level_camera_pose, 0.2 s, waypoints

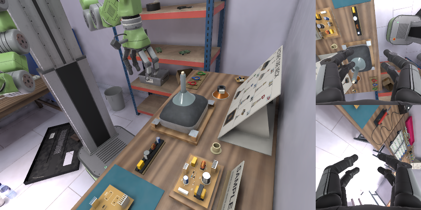R -536 267 219, 11 85 -52, 19 -53 -82, 46, tips 18 -31 146, 18 31 147, -18 31 147, -18 -31 147. L -89 246 546, 0 100 0, -74 0 67, 70, tips 18 44 147, 18 -42 147, -18 -42 147, -18 42 147. Base. Camera 557, -8 59 80, 99 13 0
R366567305511585448519447418046t500500500i500500500m500500500r500500500 L478561387500600500426500567070t500500500i500500500m500500500r500500500 B500500500

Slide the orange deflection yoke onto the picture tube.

L477561387500600500426500567070 B510503512
